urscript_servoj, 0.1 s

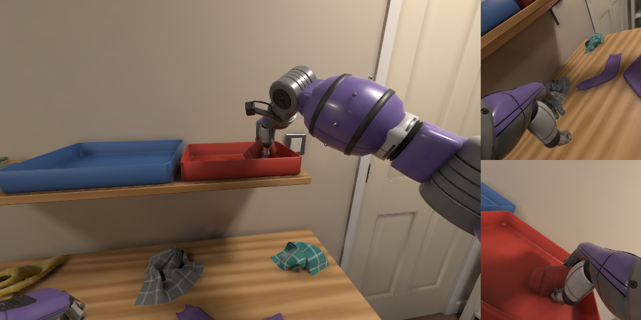R joints 128 31 -76 70 61 -73 40, 703 -157 1220, 24 0 -97, 97 0 24, 14, tips 14 27 125, 21 56 126, 4 56 125, -12 49 122. L joints 127 84 -108 132 69 -51 30, 425 245 982, 0 0 -100, -90 43 0, 32, tips 15 -23 124, 21 -70 125, 4 -70 125, -13 -70 121. Torso joints 439. Base. Head -9 17. Camera 176 -14 1368, 94 -14 -30, -15 -99 0
servoj([2.2280, 0.5324, -1.3256, 1.2211, 1.0690, -1.2762, 0.6965]) # right
rq_move(217) # right
set_thumb([0.014, 0.027, 0.125]) # right
set_index([0.021, 0.056, 0.126]) # right
set_middle([0.004, 0.056, 0.125]) # right
set_ring([-0.012, 0.049, 0.122]) # right
servoj([2.2203, 1.4588, -1.8933, 2.3044, 1.2108, -0.8846, 0.5206]) # left
rq_move(171) # left
set_thumb([0.015, -0.023, 0.124]) # left
set_index([0.021, -0.070, 0.125]) # left
set_middle([0.004, -0.070, 0.125]) # left
set_ring([-0.013, -0.070, 0.121]) # left
set_torso([0.439])
set_base([0.000, 0.000, 0.0000])
set_head([-0.1497, 0.3002])

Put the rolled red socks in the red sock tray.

servoj([2.2260, 0.5385, -1.3257, 1.2364, 1.0824, -1.3023, 0.6974]) # right
rq_move(254) # right
set_thumb([0.015, 0.030, 0.124]) # right
set_index([0.021, 0.054, 0.125]) # right
set_middle([0.004, 0.054, 0.125]) # right
set_ring([-0.012, 0.049, 0.121]) # right
set_thumb([0.015, -0.024, 0.124]) # left
set_head([-0.1491, 0.3023])
